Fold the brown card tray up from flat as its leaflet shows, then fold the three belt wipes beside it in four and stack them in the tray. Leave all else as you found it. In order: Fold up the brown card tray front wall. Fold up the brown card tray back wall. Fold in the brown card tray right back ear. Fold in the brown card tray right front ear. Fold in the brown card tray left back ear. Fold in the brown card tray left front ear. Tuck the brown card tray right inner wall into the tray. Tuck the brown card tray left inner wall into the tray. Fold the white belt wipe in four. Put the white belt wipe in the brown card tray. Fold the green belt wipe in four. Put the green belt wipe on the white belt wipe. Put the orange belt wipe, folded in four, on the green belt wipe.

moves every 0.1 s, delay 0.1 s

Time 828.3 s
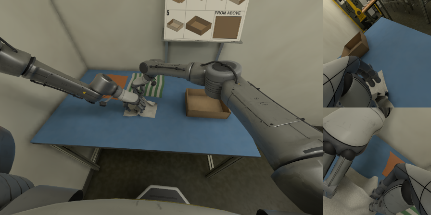C550 R465632389499600499400499509000t517542635i525556636m506555637r489552631e550556330 L461635360503599511400503503056t513485634i525413635m507413635r489413632e385525320 E505550

R501485497501500500500t503528489 L502494496501501501500
R502484498501500499500t503528489 L502495496502501501500
R502486497t503528489e497491501 L502495496502501500500
R501488497t503528489e498492500 L501496497501501500500
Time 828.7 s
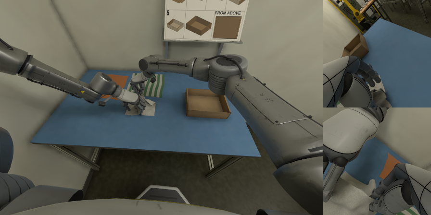C550 R466626389500600499400500509000t517542636i525556636m506555637r489552631e552551330 L462633359502599513400502504056t513485634i525413635m507413635r489413632e384524319 E505550

R501492498501500500500t503528489 L501496498
R502496498t503528489 L501498498
Rt503528489
Rt503528489
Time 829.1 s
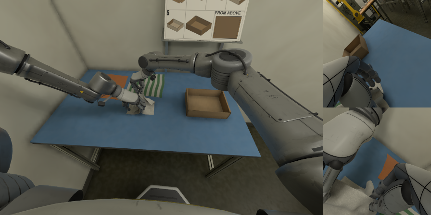C550 R466624389500600500400500509000t517542636i525556636m506555637r489552631e553549331 L462632359502599514400502505056t513485634i525413635m507413635r489413632e384523319 E505550

R500498498t503528489
Rt503528489
Rt503528489
Rt503528489
R501497498t503528489 L501498498501500500500
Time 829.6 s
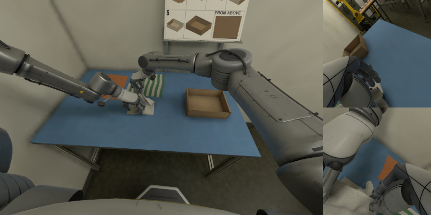C550 R466624388500600500400500509000t517542636i525556636m506555637r489552631e553549331 L462632359502599514400502505056t513485634i525413635m507413635r489413632e384523319 E505550

R502495498t503528489 L500496497502500500500
R502492498t503528489 L499494495503500500500
R503489497t503528489 L499493493504500500500
R503488496t503528489 L499493492505500500500
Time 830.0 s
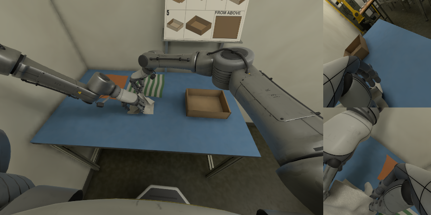C550 R466621388500600500400500509000t517542636i525556636m506555637r489552631e554547331 L461630357503598518400502505056t513485634i525413635m507413635r489413632e382523316 E505550

R503488497t503528489 L499493492505500500500
R503488497t503528489 L499493492504500500500
R503488497t503528489 L499493492504500500500
R503488497t503528489 L499493492505500500500
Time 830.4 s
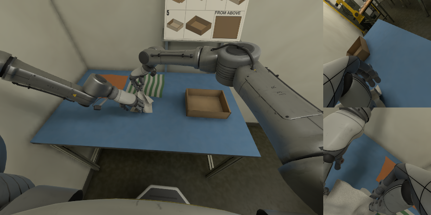C550 R467616387500600500400500509000t517542636i525556636m506555637r489552631e556544331 L460628355503597525400501505056t513485634i525413635m507413635r489413632e378522313 E505550

R503488497t503528489 L498493492505500500500
R502489497t503528488 L499494493504500500500
R502492497t503528488 L499495495503500500500
R502495498t503528489e496498501 L500497497
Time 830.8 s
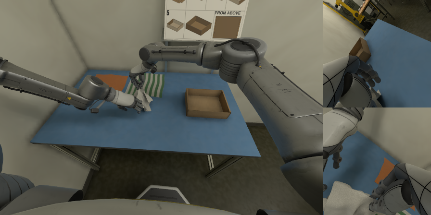C550 R468612387500600500400500509000t517542636i525556636m506555637r489552631e558542331 L459625353503595531400501505056t513485634i525413635m507413635r489413632e374522309 E505550

Rt503528489
Rt503528489
Rt503528489
Rt503528489
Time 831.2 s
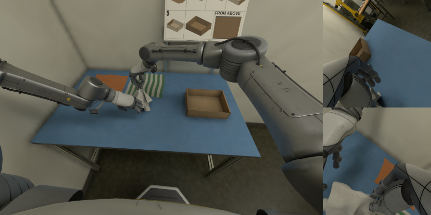C550 R468613387500600500400500509000t517542636i525556636m506555637r489552631e558541331 L459626353503595531400501505056t513485634i525413635m507413635r489413632e374523309 E505550

Rt503528489
Rt503528489
Rt503528489
Rt503528489
Rt503528489
Rt503528488 Li500499500
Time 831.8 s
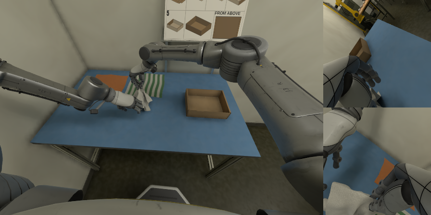C550 R468612387500600500400500509000t517542636i525556636m506555637r489552631e558541331 L459626353503595531400501505056t513485634i525413635m507413635r489413632e374523309 E505550

Rt503528488 Lt499504501i498494501m499510496r500503499
Rt503528489 Lt498513501i496485501m499524483r499523490
Rt503528489 Lt497520499i494483500m499534464r500540469
Rt503528489 Lt497519498i493484498m501527453r500536450
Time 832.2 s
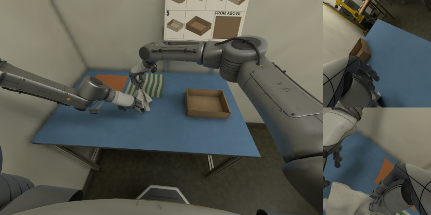C550 R468612387500600500400500509000t517542636i525556636m506555637r489552631e558541331 L459626353503595531400501505063t511498635i521399637m506440615r487439618e374523309 E505550

Rt503528489 Li495489498m501514470r502517454
Rt503528489 Lm501504487r501503474
Rt503528489 Lm500500494
Rt503528489 Lr500500497
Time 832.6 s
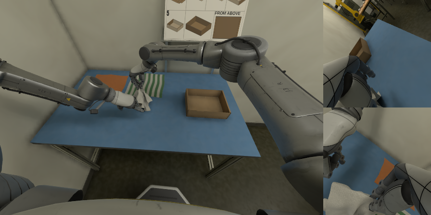C550 R468612387500600500400500509000t517542636i525556636m506555637r489552631e558541331 L459626353503595531400501505072t509510633i516389635m506453583r489457573e374523309 E505550

Rt503528489 L502499498501500500500t501496501i500503501m500500497r500500499
Rt503528489 L504499498503499500500t501492501i500506501
Rt503528489 L506499499506498500500t502490500i500509500
Rt503528488 L508500499508497501500t502490500i500510500
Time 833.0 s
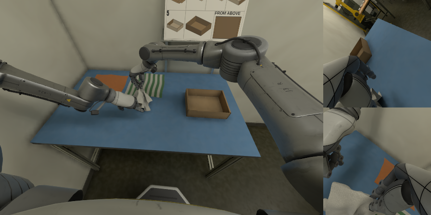C550 R468612387500600500400500509000t517542636i525556636m506555637r489552631e558541331 L461626353502594535400501504060t510502634i516397636m506453580r489457571e373525308 E505550

Rt503528488 L510500499509496501500t502491500i500509500
Rt503528489 L511500498510496501500t502491500i500509500
Rt503528489 L510500498511496501500t502490500i500510500
Rt503528489 L510500499511496501500t502490500i500510500
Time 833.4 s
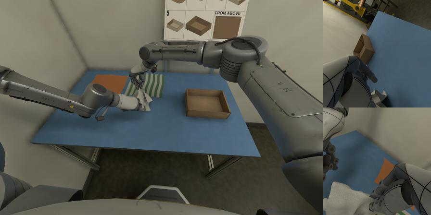C550 R468612387500600500400500509000t517542636i525556636m506555637r489552631e558541331 L464626353498588548400499497042t512490634i516409636m506453580r489457571e372531309 E505550

Rt503528489 L511500499510496501500t501496500i500505500
Rt503528489 L511500499510496501500t500493499i500507499m500500499r500500499
Rt503528489 L511500498510496501500t500503500i500501500m501500500r500499500
Rt503528489 L511499498510496501500t500501500i500502500r500499500
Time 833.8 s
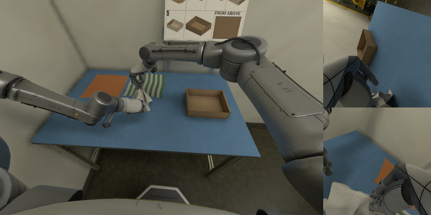C550 R468612387500600500400500509000t517542636i525556636m506555637r489552631e558541331 L468626354494580560400499491031t513483634i516417635m507453580r489456571e374538312 E505550

Rt503528489 L510500498510496501500t500498500i500501500r500500501
Rt503528489 L511501499511497501500m499500500r500501500
Rt503528488 L511501499511497501500t500499500i500502500
Rt503528488 L511500499510496501500t501487498i502515497m500500498r500500498
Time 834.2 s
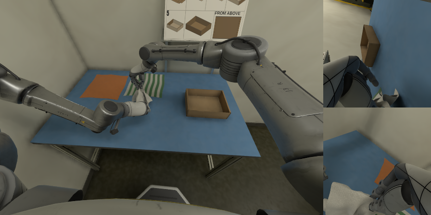C550 R468612387500600500400500509000t517542636i525556636m506555637r489552631e558541331 L472626354489570571401499486030t513482634i516418635m506453580r489457571e378546317 E505550

Rt503528489 L510500499509496501500t500501500i499500500m500499500r500499500
Rt503528489 L508500499507497501500t500501501i499496501m500500501r500500501
Rt503528489 L505500499505498501500i499492501r500500501
Rt503528489
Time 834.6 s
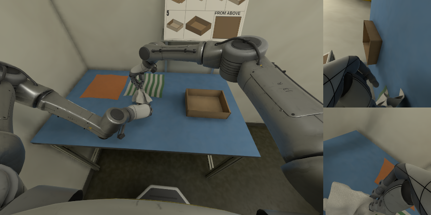C550 R468612387500600500400500509000t517542636i525556636m506555637r489552631e557541331 L475626355485562577402500481028t513481634i516419636m507453580r489456572e382552320 E505550

Rt503528489 L501499498501500500500
Rt503528489 L501499499
Rt503528489
Rt503528489
Rt503528489
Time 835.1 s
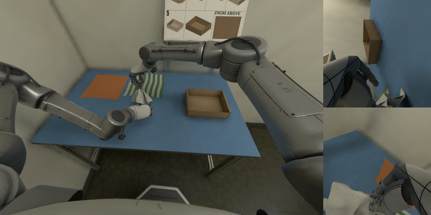C550 R468612387500600500400500509000t517542636i525556636m506555637r489552631e557541331 L475626355485562577402500481029t513481634i516418635m507453580r489456571e382552320 E505550

Rt503528488
Rt503528488
Rt503528489 L500499499500500499500t501495500i500502500
Rt503528489 L500499500501500497500i500504500
Rt503528489 L498500501501501495500i500504500
Rt503528489 L497501501501501492500t500496499i500502500
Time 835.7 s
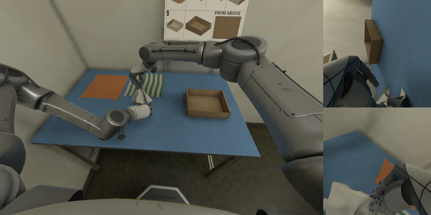C550 R468612387500600500400500509000t517542636i525556636m506555637r489552631e557541331 L475626355488562578402504481023t514476634i516421635m507453580r489456571e380553318 E505550

Rt503528489 L496501501501501490500t501490498i501508499m500500498r500500498
Rt503528489 L495501502501501489500t500500499i500502500m500499500r500501500e486509485
Rt503528489 L495501503502501489500t499503500i499500500r500500501e487508486
Rt503528489 L496501502502502489500t499505501m500500501r500500501e488508486
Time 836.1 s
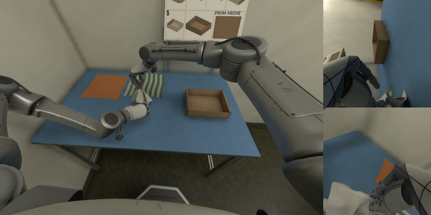C550 R468612387500600500400500509000t517542636i525556636m506555637r489552631e558541331 L473626356498562579404520483019t515473633i517424635m507453580r489457571e374557312 E505550

Rt503528488 L496502502501502490500
Rt503528488 L496502502501501490500
Rt503528489 L496502503501501490500
Rt503528489 L497502503501501491500
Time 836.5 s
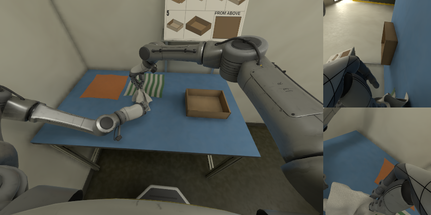C550 R468612387500600500400500509000t517542636i525556636m506555637r489552631e558541331 L472628358509560580407535485021t514475634i516423635m507453580r489457572e370561306 E505550

Rt503528489 L499504504501501493500
Rt503528489 L500504506
Rt503528489 L502505507
Rt503528489 L503504507
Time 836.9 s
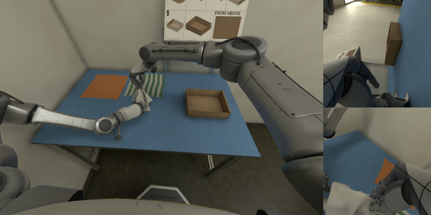C550 R468612387500600500400500509000t517542636i525556636m506555637r489552631e558541331 L471630361514559580410540486021t514475634i516423635m507453580r489457572e369564305 E505550

Rt503528489 L502504505
Rt503528488 L501502504
Rt503528488 L501501502
Rt503528489
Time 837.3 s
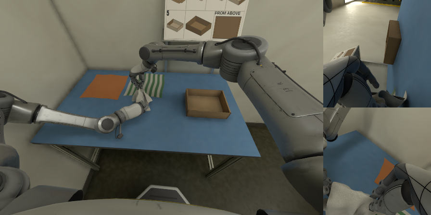C550 R468612387500600500400500509000t517542636i525556636m506555637r489552631e558541331 L472632363514559580410540486021t514475634i516423635m507453580r489457572e370565306 E505550

Rt503528489
Rt503528489
Rt503528489
Rt503528489
Rt503528489 Lt500497500i500502500
Rt503528489 L502500500t501495500i500504500
Rt503528488 Lt501495500
Rt503528488 L502501500t501496500i500504500
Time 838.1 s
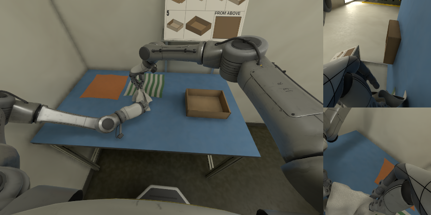C550 R468612387500600500400500509000t517542636i525556636m506555637r489552631e558541331 L472632363514559580410540486015t515471634i516426635m507453580r489457572e370565306 E505550

Rt503528489 Lt501496500i500504500
Rt503528489 Li500504500
Rt503528489 Lt500497500i500504500
Rt503528489 Lt500497500i500504500
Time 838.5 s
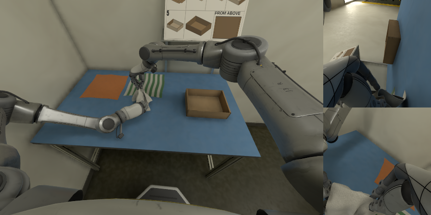C550 R468612387500600500400500509000t517542636i525556636m506555637r489552631e558541331 L472632363514559580410540486009t516467634i517431635m507453580r489457572e371565306 E505550

Rt503528489 Lt500497500i500504500
Rt503528489 Lt500496500i500505500
Rt503528489 Lt501496500i501505500
Rt503528488 Lt501496500i501505500
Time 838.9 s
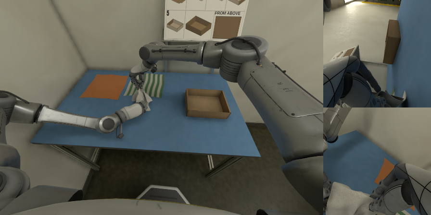C550 R468612387500600500400500509000t517542636i525556636m506555637r489552631e558541331 L472632363514559580410540486002t516463634i517436636m507453580r489457572e371565306 E505550

Rt503528488 Lt501496500i501505500
Rt503528489 Li500505500
Rt503528489 Lt500496500i500505500
Rt503528489 Lt501496500i501505499
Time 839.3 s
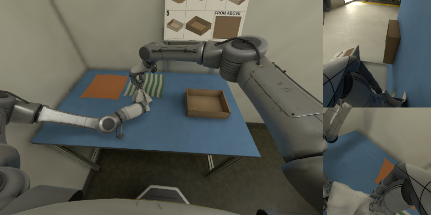C550 R468612387500600500400500509000t517542636i525556636m506555637r489552631e558541331 L472632363514559580410540486000t517459634i517441636m507453580r489457572e371565306 E505550

Rt503528489 Lt501496500i501506499
Rt503528489 Lt501494500i501506499
Rt503528489 Li501507498
Rt503528489 Lt501495498i501506498
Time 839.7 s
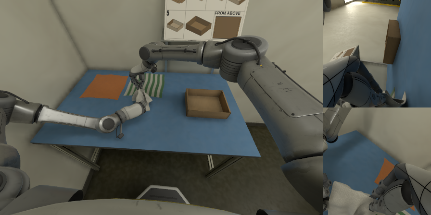C550 R468612387500600500400500509000t517542636i525556636m506555637r489552631e558541331 L472632363514559580410540486000t517459636i518443636m507453580r489457572e371565306 E505550

Rt503528488 Lt502485495i502514495m500500498r500500498
Rt503528488 Lt503475491i504522491m500500496r500500497
Rt503528489 Lt504470488i505526488r500500497
Rt503528489 Lt504470488m500500497r500500497
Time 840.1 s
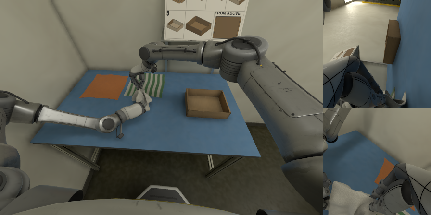C550 R468612387500600500400500509000t517542636i525556636m506555637r489552631e558541331 L472632363514559580410540486000t517459636i518444636m507453577r489457569e371565306 E505550

Rt503528489 Lt504471489m500500497r500500497
Rt503528489 Lt504471489m500500497r500500497
Rt503528489 Lt504471489m500500497r500500497
Rt503528489 Lt504471489m500500497r500499497
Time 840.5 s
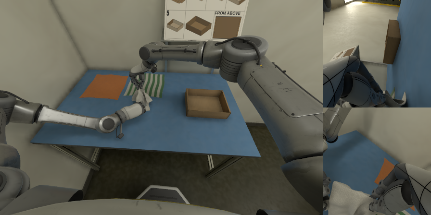C550 R468612387500600500400500509000t517542636i525556636m506555637r489552631e558541331 L472632363514559580410540486000t517458636i518444636m507453573r489457565e371565306 E505550

R501498498t503528489 L500496498498502501500t504471489m500500497r500499497
Rt503528488 L498494497496503503500t504471488m500500497r500499497
R501497498t503528488 L497491496494504505500t504471488m500499497r500499498
R501496498t503528489 L497490496493506506500t504472488r500499499
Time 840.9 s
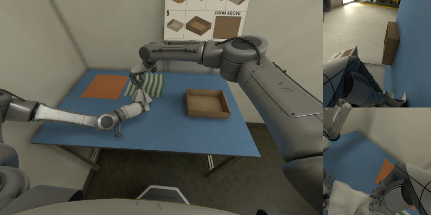C550 R468612387500600500400500509000t517542636i525556636m506555637r489552631e558541331 L471631362514563576408536487000t517458636i518443636m507453569r489455561e369561306 E505550

R501495499t503528489 L498489496493506506500t504472488m500499499r500498499
R501496499t503528489 L497489496493506507500t504472488
R501497498t503528489 L497489496493506507500t504471489e499473502
R501497498t503528489 L497489496492506506500t504471489
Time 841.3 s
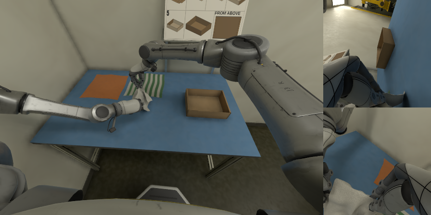C550 R468611387500600500400500509000t517542636i525556636m506555637r489552631e558540331 L470627361514572568404526493000t517458636i518444636m507452568r489453560e368550306 E505550

R502496499t503528489 L497489496492506506500t504471489
R501496499t503528489 L498489496492506506500t503472488
R501496498t503528488 L499488497492505506500t503472488
R501496498t503528488 L499488497491504505500t503472488
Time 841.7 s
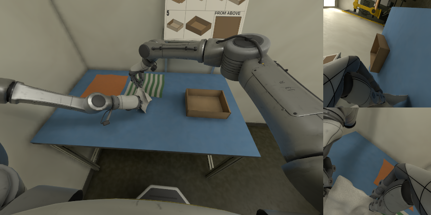C550 R468610387500600500400500509000t517542636i525556636m506555637r489552631e558540331 L468623359513580558401517499000t517458636i518443636m507452568r489453560e369539307 E505550

R502496498t503528489 L499488497490503504500t503472488
R501497498t503528489 L499488497490503504500t503471489
R501497498t503528489 L499487498490504505500t504471489
R501496498t503528489 L499488498490504505500t503471489
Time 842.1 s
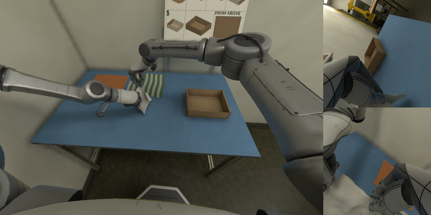C550 R468609387500600500400500509000t517542636i525556636m506555637r489552631e558539331 L467619358510589545401511502000t517458636i518443636m507452568r489453560e371529308 E505550

R501496498t503528489 L500488498490503505500t503472488
R501496498t503528489 L500488497490503504500t503472488
Rt503528489 L500488498490503504500t503472488
R501497498t503528488 L500488498490503504500t503472488
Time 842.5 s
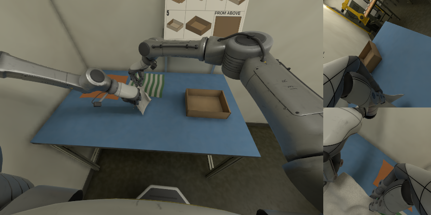C550 R468608387500600500400500509000t517542636i525556636m506555637r489552631e559538331 L466614357507595531400505506000t517458636i518443636m507452568r489453560e375521309 E505550

R501496498t503528488 L500487498490502504500t503472489
R501496499t503528489 L501486499489501503500t503472489
R501496498t503528489 L502487499489501503500t503472489
Rt503528489 L501488499490501503500t503471489
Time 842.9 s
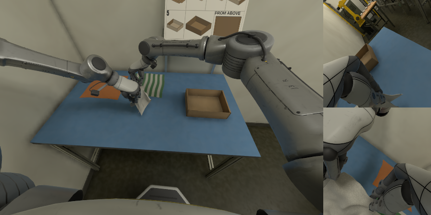C550 R468607386500600500400500509000t517542636i525556636m506555637r489552631e559538331 L466609356503599516400502508000t517458636i518443636m507452568r489453560e379516311 E505550

R501497498t503528489 L501490500492501503500t503471489
Rt503528489 L501493499495501502500t503472488
Rt503528488 Lt503472488
R501498499t503528488 L501498499499500500500t503472488
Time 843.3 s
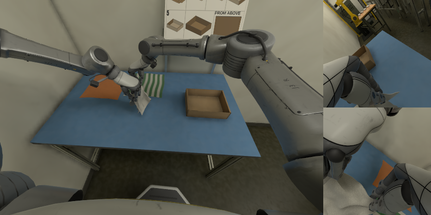C550 R468606386500600500400500509000t517542636i525556636m506555637r489552631e559538331 L466606356500600508400500509000t517458636i518443636m507452568r489453560e381514313 E505550

Rt503528489 Lt503472489
Rt503528489 Lt503472489
Rt503528489 Lt503472489
Rt503528489 Lt503472488
Rt503528488 Lt503472488
Rt503528488 Lt503472489
Rt503528489 Lt503472489
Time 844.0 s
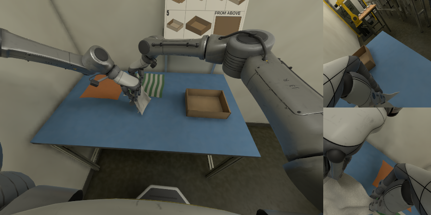C550 R468606386500600500400500509000t517542636i525556636m506555637r489552631e559538331 L466606356501600507400500509000t517458636i518444636m507452568r489453560e381514313 E505550

R505499500501500502500t503528489 L505500501500500501500t503472489
R512500503501500504500t503528489 L511500504500500503500t503471489
R520501507501500507500t503528489 L520501507500500505500t503471489
R526502509502500510500t503528488e526516500 L526501509500500506500t503472488
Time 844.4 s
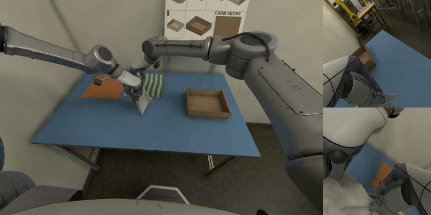C550 R472606388494600501401494509000t517542636i525556636m506555637r489552631e565540331 L470607358497600507400496509000t517458636i518443636m507452568r489453560e387512317 E505550

R528502510502500511500t503528488 L528501511500500507500t503472488
R528501510502500512500t503528489 L527501511500500507500t503472488
R527501509502500512500t503528489 L526501511500500507500t503472489
R526502510502500511500t503528489 L527501511501500507500t503472489
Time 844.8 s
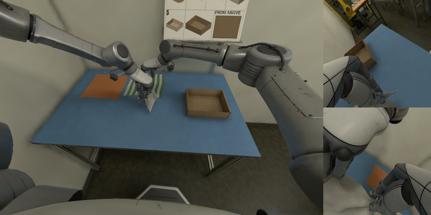C550 R482607393477597505403477509000t517542636i525556636m506555637r489552631e578548329 L481608363487599506401486509000t517458636i518443636m507452568r489453560e402508325 E505550

R526502510502500511500t503528489 L527502511501499507500t503472489
R528503510502501511500t503528489e518525493 L527502512500499507500t503472489
R528503509502501511500t503528489e516524492 L528502511500500507500t503472489
R528502509502500512500t503528489e512527492 L529502508501500507500t503472489
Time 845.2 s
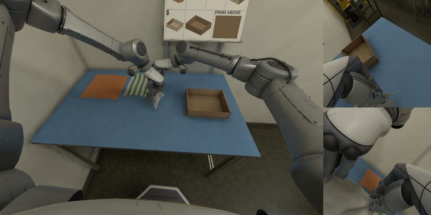C550 R493608398462592508408461508000t517542636i525556636m506555637r489552631e587558325 L492609368476597505403476509000t517458636i518443636m507452568r489453560e420506331 E505550

R528504506502500512500t503528489 L529503505501500506500t503472489
R529505502501500511500t503528488 L528504501501500505500t503472489
R530505500501500510500t503528488 L528505499501500505500t503472489
R529506498501500510500t503528489 L528505497501500506500t503472489
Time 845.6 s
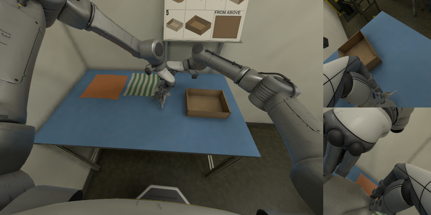C550 R505610400447584510416447507000t517542636i525556636m506555637r489552631e594569320 L504611370468595506406468508000t517458636i518443636m507452568r489453560e437505334 E505550

R529507496501500510500t503528489 L529505496501500506500t503472489e537508504
R530507496500500510500t503528489 L529505496501500505500t503472489e533512504
R529507497501500510500t503528489 L528506496501500505500t503472489e533512502
R528507497501500510500t503528489 L527506496501501505500t503472489e536513501
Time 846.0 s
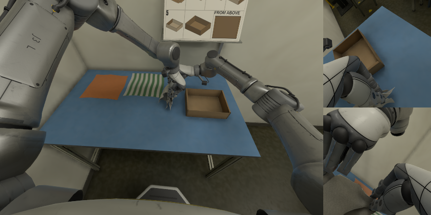C550 R517613399435575512425434506000t517542636i525556636m506555637r489552631e600579315 L516614369460591506409459508000t517458636i518443636m507452568r489453560e452508334 E505550

R528507496500499509500t503528489 L528506497501501505500t503472489
R528506496500499507500t503528489 L528505496501500504500t503472489
R527506496500500505500t503528489 L527505496501500503500t503472489e527519500
R527506496500500503500t503528488 L526506496501500503500t503472489e524523501
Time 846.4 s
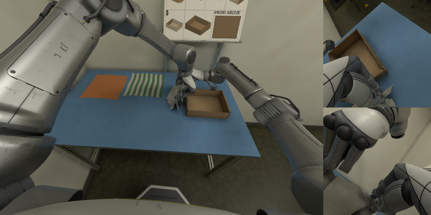C550 R530616398427567512433426506000t517542636i525556636m506555637r489552631e602584311 L528616368454588507412453508000t517458636i518443636m507452568r489453560e466513334 E505550

R526506496500500503500t503528488e497506499 L526506497501500503500t503472489e525523499
R527506497500500503500t503528489 L527506497501500503500t503472489e526525498
R527506496500500502500t503528489 L527506496t503472489e523526498
R527506496t503528489 L526506496t503472489e520529499
